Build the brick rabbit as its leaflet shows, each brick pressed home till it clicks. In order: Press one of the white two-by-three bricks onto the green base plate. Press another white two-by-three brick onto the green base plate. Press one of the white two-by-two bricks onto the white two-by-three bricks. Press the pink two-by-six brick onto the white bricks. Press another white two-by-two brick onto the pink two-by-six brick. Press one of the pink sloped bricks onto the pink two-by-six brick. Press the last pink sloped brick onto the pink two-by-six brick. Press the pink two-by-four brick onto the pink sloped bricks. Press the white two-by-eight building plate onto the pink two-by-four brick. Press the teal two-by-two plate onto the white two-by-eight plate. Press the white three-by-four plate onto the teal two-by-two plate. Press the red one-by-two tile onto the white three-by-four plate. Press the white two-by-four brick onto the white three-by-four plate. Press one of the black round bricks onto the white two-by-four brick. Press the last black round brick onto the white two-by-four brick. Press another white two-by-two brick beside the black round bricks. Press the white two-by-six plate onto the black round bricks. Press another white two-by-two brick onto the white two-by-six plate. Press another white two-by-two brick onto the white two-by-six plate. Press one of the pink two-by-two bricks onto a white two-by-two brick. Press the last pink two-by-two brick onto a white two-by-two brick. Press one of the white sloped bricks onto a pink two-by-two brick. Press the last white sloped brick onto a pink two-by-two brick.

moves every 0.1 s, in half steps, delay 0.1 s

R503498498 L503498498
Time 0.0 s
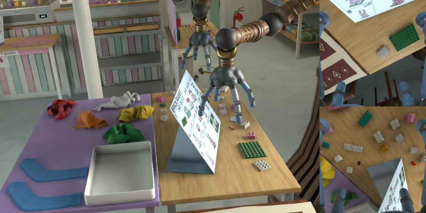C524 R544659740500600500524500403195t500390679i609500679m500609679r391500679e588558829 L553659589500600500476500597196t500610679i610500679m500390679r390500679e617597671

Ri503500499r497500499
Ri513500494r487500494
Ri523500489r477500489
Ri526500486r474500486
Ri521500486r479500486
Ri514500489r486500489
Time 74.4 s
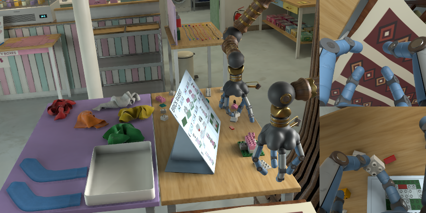C524 R580711681501600500414501449026t500480678i615500677m500525678r384500677e594637784 L584689518500600500600500491061t500540679i540500679m500460679r460500679e686601537

R510492398498524504500e500516397
R509490396497526502500e498508398
R509488396497526502500e494500399
R509486396497526502500e491490398
R510484398497526502500e492484400
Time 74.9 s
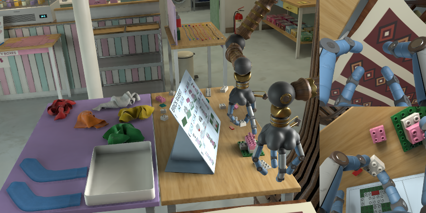C524 R583709652500600501404501472026t500480678i615500677m500525678r384500677e593640755 L584689518500600500600500491061t500540679i540500679m500460679r460500679e686601537

R508484399497524502500e493478402
R507486405497524502500e495474405
R505492420497520502500e498476420
R504502437497514502500e503482438
R501508461495508503500e504488462
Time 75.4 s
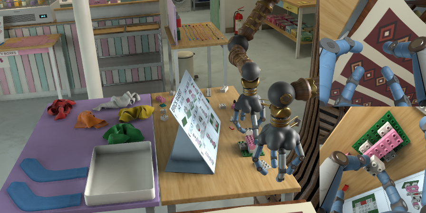C524 R585707625500600502400501496026t500480678i615500677m500525678r384500677e592635729 L584689518500600500600500491061t500540679i540500679m500460679r460500679e686601537

R499510484497504502500
R499506498
hold
hold
hold
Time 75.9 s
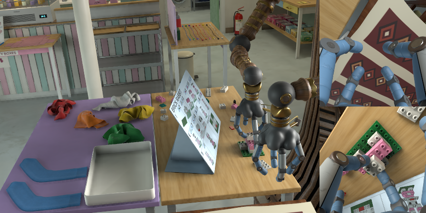C524 R585709620500600501400500500026t500480678i615500677m500525678r384500677e593634724 L584688518500600500600500491061t500540679i540500679m500460679r460500679e686601537

hold
hold
R504500502497498499500t500517490i502500499m500475486r499500499
R508502505t500521487m500469481
R508504505500498500500t500522486i501500500m500468480r500500499
R505506504500498500500r501500500
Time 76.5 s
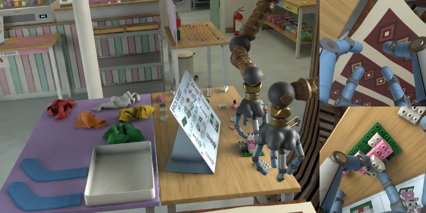C524 R586709620500600499400500499025t500480678i616500677m500525678r383500677e593634725 L584689518500600500600500491061t500540679i540500679m500460679r460500679e686601537

R501506502t500521487i499500500
R499506503
R501502502
R504502502
hold
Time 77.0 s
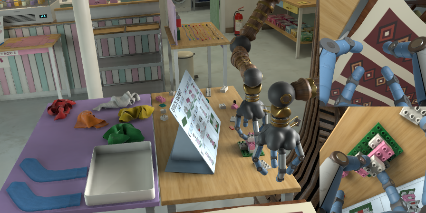C524 R586711620500600500400500498025t500480678i616500677m500525678r384500677e594635725 L584689518500600500600500491061t500540679i540500679m500460679r460500679e686601537

R503500505
hold
R501502502
R500504500
R501508502
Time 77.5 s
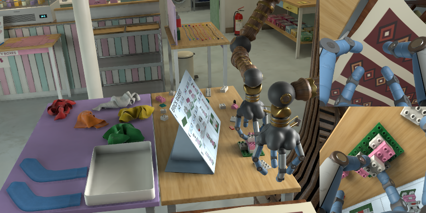C524 R586712620500600500400500498025t500480678i616500677m500525678r384500677e594635725 L584688518500600500600500491061t500540679i540500679m500460679r460500679e686601537

R501512502
R501514502
R501512502
R501514502
hold
R501512502
R501506502
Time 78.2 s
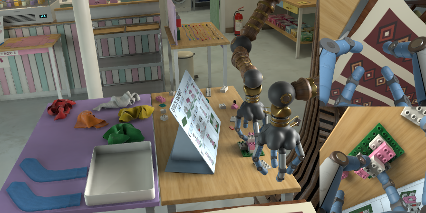C524 R586713620500600499400500498025t500481677i616500677m499525677r384500677e594635724 L585688519500600500600500491061t500540679i540500679m500460679r460500679e686601537

R501498502
R501498502
hold
hold
R501498502t500511494m500483492
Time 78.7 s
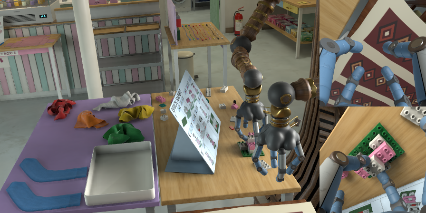C524 R586712620500600500400500498025t500480678i616500677m499525677r384500677e594635724 L584689518500600500600500491061t500540679i540500679m500460679r460500679e686601537

Rt500499500m500499500
Rm500501500
R501496502t500499500m500501500
R501486509t500499499m500502499
R498474523500498500500t500498499m500502499
R494468554t500488500i512500494m500509500r487500494e488508548
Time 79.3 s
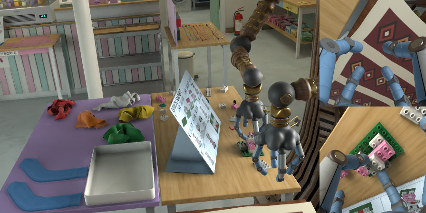C524 R586710621500600499400500498031t500477678i616500677m499527678r384500677e594635725 L584689518500600500600500491061t500540679i540500679m500460679r460500679e686601537

R489472581499498498500t500483501i517500491m500515501r479500489e492516575
R485480598499496498500i521500487m501512501r480500488e502522587
R483488606i518500488m501506501r486500490e509522587
R485494608503498501500i512500491r491500492e514522587
R483494606503496501500t500499500i507500494r492500493e517518584
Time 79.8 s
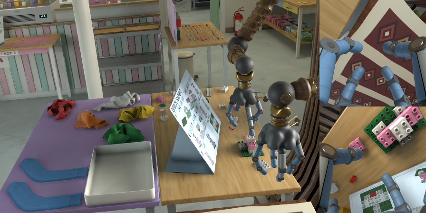C524 R582704645500600498400500495061t500460679i641500662m500541679r361500664e595641747 L584688519500600500600500491061t500540679i540500679m500460679r460500679e686601537

R484494604i504500497e513510582
R481496603504498499500e489486586
R481496606503496498500r498500499e484478589
R479496607503496498500e499482589
R479496607e511486586
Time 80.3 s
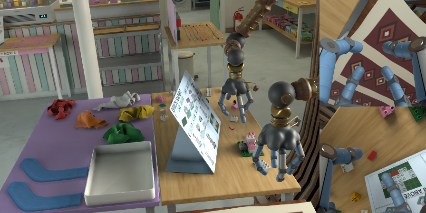C524 R577703670500600498400499492062t500460679i646500658m500541679r354500658e597642774 L584688518500600500600500491061t500540679i540500679m500460679r460500679e686601537

R477494608502498499500e512482585
R476494606e512478585
R473494606502498499500
R468494605
R465496604
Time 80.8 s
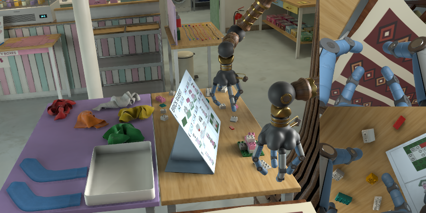C524 R570702701500600498401499490062t500460679i646500658m500541679r354500657e602637800 L584688518500600500600500491061t500540679i540500679m500460679r460500679e686601537

R463498601
R457500599e511466560
R451502594503502501500e508466552
R445504591502504499500e510470544
R440506587502506499500e507474536
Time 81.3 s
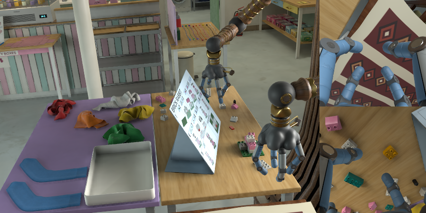C524 R557702728500600499400500491062t500460679i646500658m500541679r354500658e608628819 L584688518500600500600500491061t500540679i540500679m500460679r460500679e686601537

R436508585501508502500e505482526
R430508576500508500500e508496512
R427510574500510500500
R423514569501512502500
R418514565501512502500
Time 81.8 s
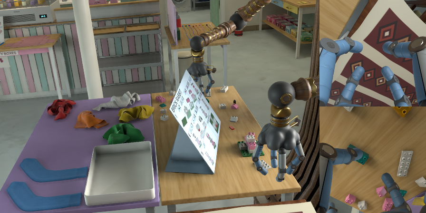C524 R538704750501600499400501499062t500460679i646500658m500541679r354500658e610624825 L584688518500600500600500491061t500540679i540500679m500460679r460500679e686601537

R415514560501512502500
R413516557501514502500e461482485
R414518551501514502500e455482479
R418520546499514503500e455484475
R431522540501512504500
